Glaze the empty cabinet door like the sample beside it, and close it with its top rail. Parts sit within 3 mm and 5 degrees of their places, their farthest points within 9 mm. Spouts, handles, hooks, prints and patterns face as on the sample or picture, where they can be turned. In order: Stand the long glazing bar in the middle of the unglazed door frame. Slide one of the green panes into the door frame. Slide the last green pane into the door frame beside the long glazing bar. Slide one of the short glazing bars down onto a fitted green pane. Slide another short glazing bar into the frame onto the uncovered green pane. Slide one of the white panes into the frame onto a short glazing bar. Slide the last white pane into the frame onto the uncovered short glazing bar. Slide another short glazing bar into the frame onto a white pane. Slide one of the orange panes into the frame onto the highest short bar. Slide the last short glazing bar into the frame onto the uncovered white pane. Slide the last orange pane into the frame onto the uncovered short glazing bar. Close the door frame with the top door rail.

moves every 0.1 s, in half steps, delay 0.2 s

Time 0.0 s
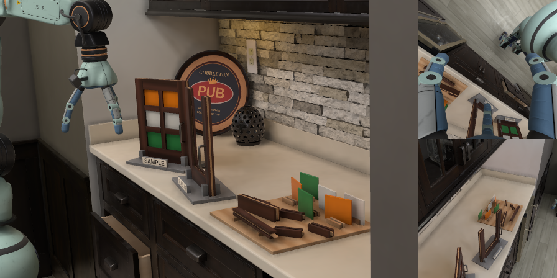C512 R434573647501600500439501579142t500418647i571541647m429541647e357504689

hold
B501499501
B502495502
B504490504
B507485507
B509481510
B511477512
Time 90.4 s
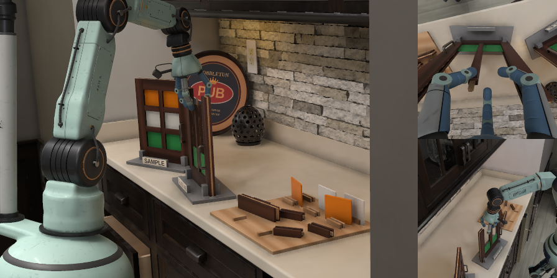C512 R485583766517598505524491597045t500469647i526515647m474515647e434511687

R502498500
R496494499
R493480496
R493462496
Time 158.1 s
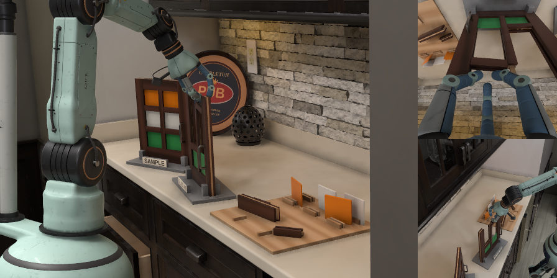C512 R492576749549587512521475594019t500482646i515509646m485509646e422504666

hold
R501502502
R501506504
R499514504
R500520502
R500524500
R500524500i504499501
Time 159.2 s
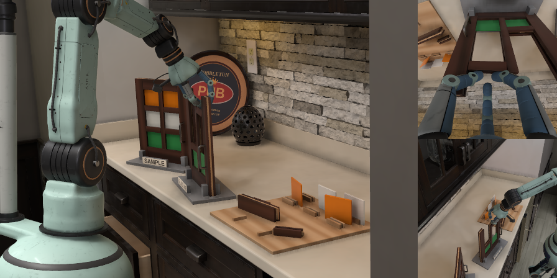C512 R492581750549587512521475594018t500483646i513510646m485509646e423504668

Rt500498501
Ri506498502
R500510500i507498502
R500536498
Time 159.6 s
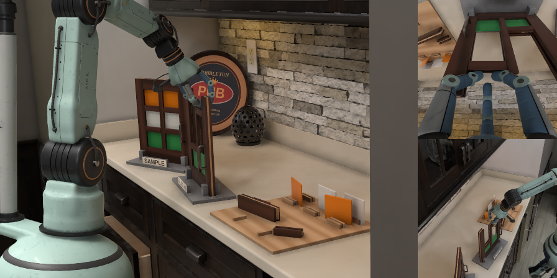C512 R492581750549587512521475594018t500483646i513510646m485509646e423505668

R500566498500498500500
R500582500
R500586500
R500584500500498500500t500496502i506500501
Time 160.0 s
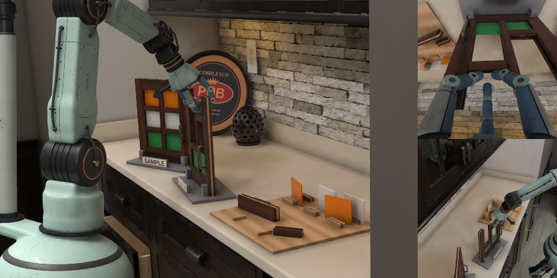C512 R492587750549586512521475594018t500484646i515508647m485509646e424505669

R500584498
R500570498t500496502
R500552500t500495502
R498540500
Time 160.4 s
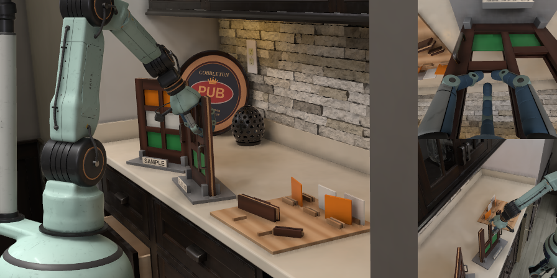C512 R493604750549586513520474595018t500483646i515508646m485509646e427506675

R498532500i507501502
R500520500
Rt500496502
R502504500
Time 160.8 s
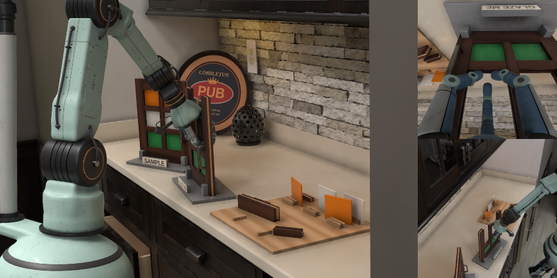C512 R492612750549586513520474595019t500482646i515508646m485509646e429508679

R502496500
R502496500t500495502i507501502
Rt500497501
Ri504502501
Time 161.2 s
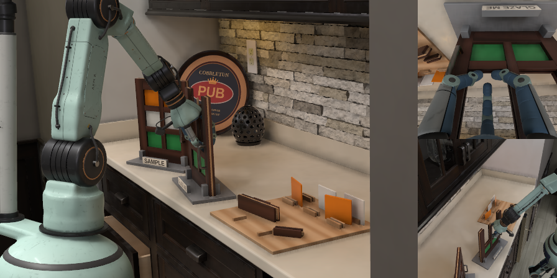C512 R492612750549586513520475595020t500481647i517508647m485509646e429508679

R500500500t500499500i503502501
R500498500t500500499i502502501
R496482499t500501499i501502501
R488466497t500502500i500502501
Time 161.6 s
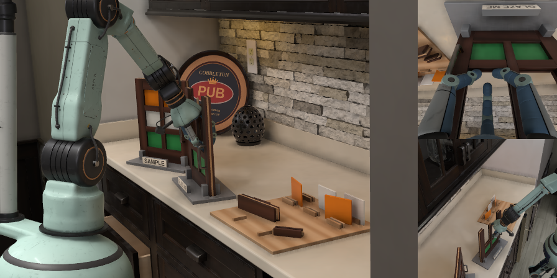C512 R492611750549586513520475595023t500479648i519508647m485509646e429507679

R467468490t500502499i497500499
R444480485t500502499i496499498
R429490479
R429494479
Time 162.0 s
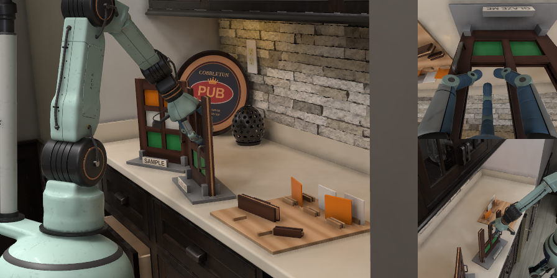C512 R489606749549586513520475595023t500481647i519510648m485509646e426506674

R458496488i499500500
R486498497
R500502500
hold
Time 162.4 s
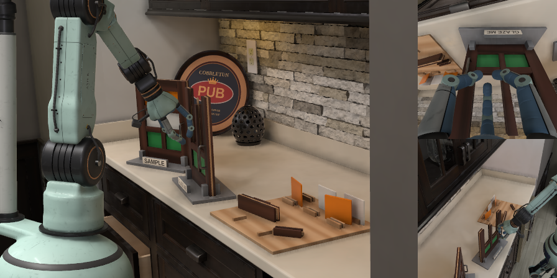C512 R476604745549586513520474595020t500482646i516509646m485509646e422504667

hold
hold
hold
R488502462497498505500t500495500i504502500m495503500
R481502422496496509500
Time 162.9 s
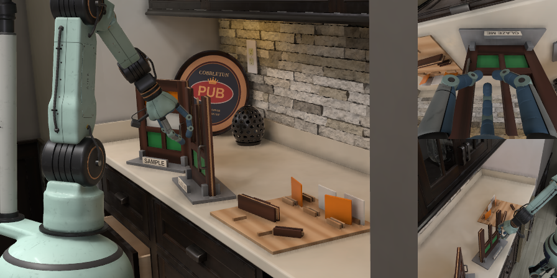C512 R476605745549586513520475595020t500482646i516509646m485509646e422504667

R496504403497496512500
R521510402497498512500
R549514413495498513500
R567516425495496513500
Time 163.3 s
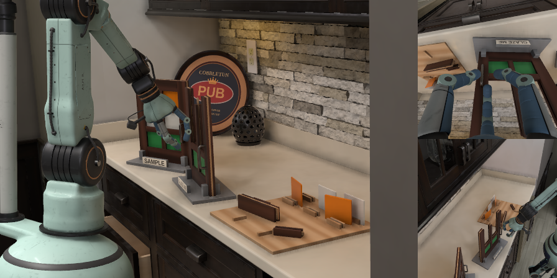C512 R474605732544589513519477596029t500477646i519511646m481511646e418503656

R579516434495496511500
R586516440493498511500
R592518448493498511500
R595518454493496511500
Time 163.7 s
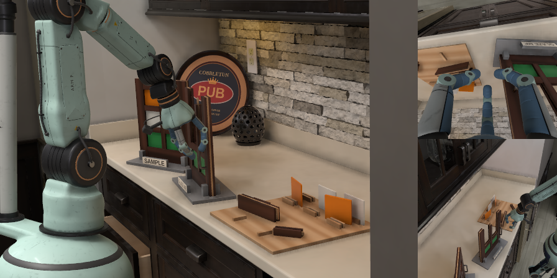C512 R487609714534593511518482597030t500477646i520511646m480512646e413503656

R598518459496496509500
R599518462496496509500
R601516464493496511500
R600516466493496511500
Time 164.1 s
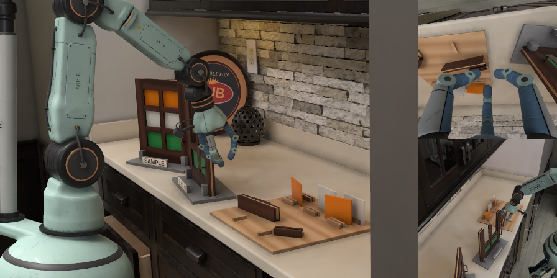C512 R506613704526596509517486598030t500477646i520511646m480512646e425505667

R602518468495498511500
R601518472496498509500
R603516473496496509500
R602516475496496509500
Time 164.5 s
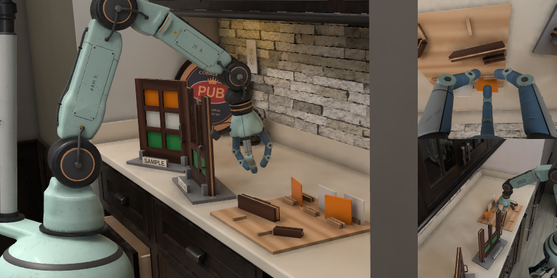C512 R528616696517598506516492598030t500477646i520511646m480512646e446510672

R602516475495496511500
R602516477495496511500
R591514480496498507500
R580512484497498505500
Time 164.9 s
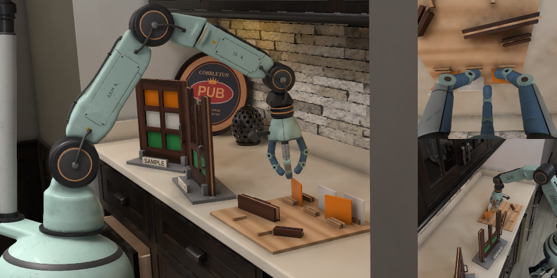C512 R550620690508600503513496599030t500477646i520511646m480512646e468522673

R567508487497498505500
R556506490499498504500
R532504495500500502500
hold
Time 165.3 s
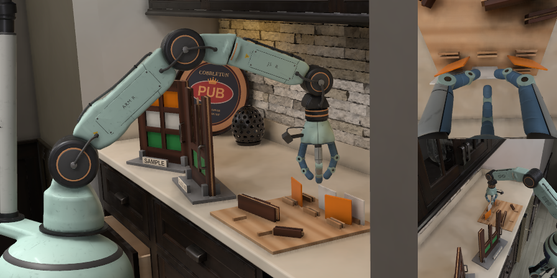C512 R568622685501600500512500599030t500477646i520511646m480512646e484537673

hold
hold
hold
hold
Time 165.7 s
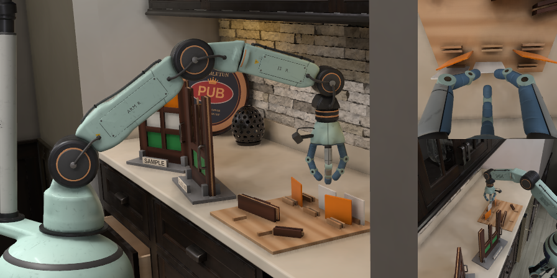C512 R571623685500600500512500599030t500477646i520511646m480512646e488542672

hold
R495512503
R493526504500498500500
R495530505
R497530503
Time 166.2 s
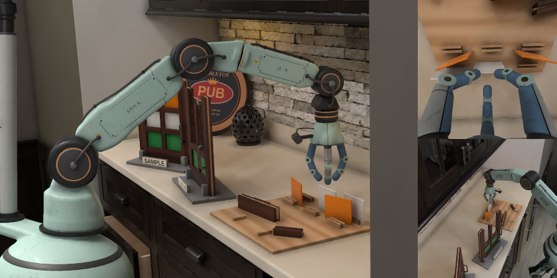C512 R571624685500600500512500599030t500477646i520511646m480512646e488541672

R500530502
R500528500
R500518500
hold
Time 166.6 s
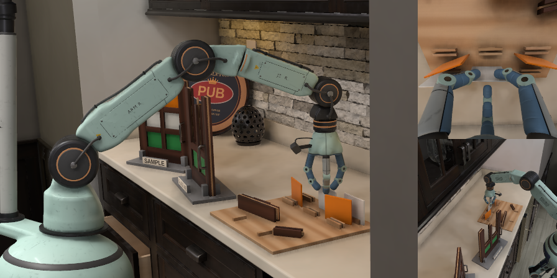C512 R570630686500600500511500599030t500477646i520511646m480512646e488543673

hold
Rt500504500i496498500m504498500
hold
Rt500504500i496498500m504498500
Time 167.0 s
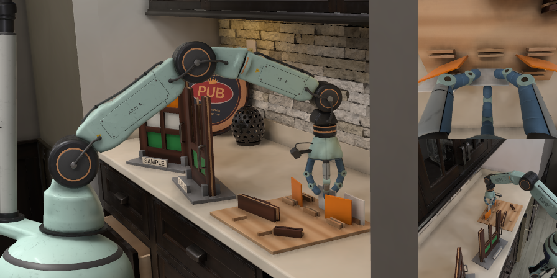C512 R570633686500600500511500599030t500477646i520511646m480512646e489543673

Rt500504500i496497500m504497500
Rt500504500i496497500m504497500
Rt500504500i496497500m504497500
Rt500504500i495498500m504498500
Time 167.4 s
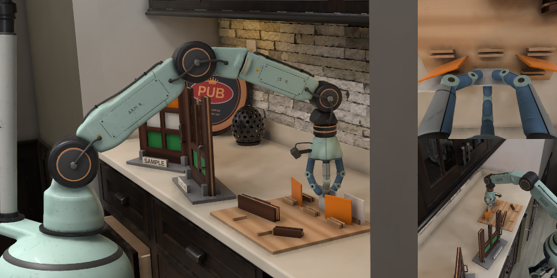C512 R570633686500600500511500599019t500482646i515508647m485509646e489543673

Rt500504500i495498500m504498500
Rt500504500i495498500m504498500
Rt500504500i495497500m504497500
Rt500504500i499500499m500500499
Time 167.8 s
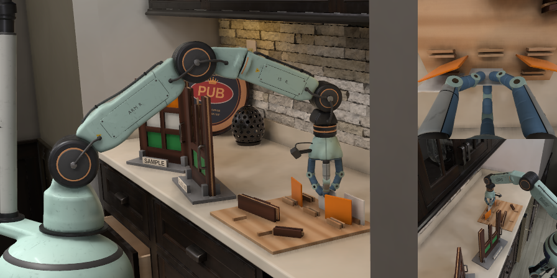C512 R570633686500600500511500599008t500487646i510506647m489506647e489543673

Rt500505500i500500499m500500499
Rt500505500
Rt500501499i496498498m504497498
Rt500501498i494497497m507495497
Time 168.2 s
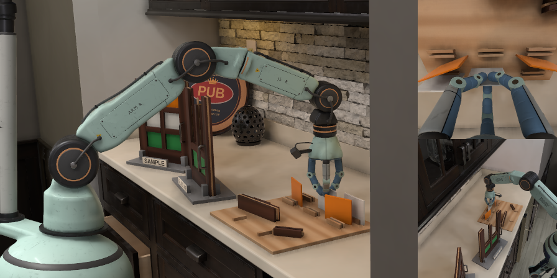C512 R570633686500600500511500599005t500492647i509505647m489507647e489543673

hold
Rt500503498i495498498
Rm506498498
Ri495499499
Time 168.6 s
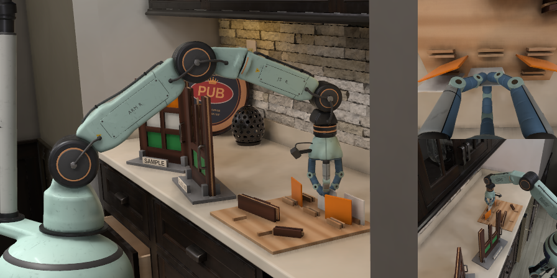C512 R570633686500600500511500599003t500491646i508503646m490505647e489543673

R500496500
R500484500
R500472500
R500468500
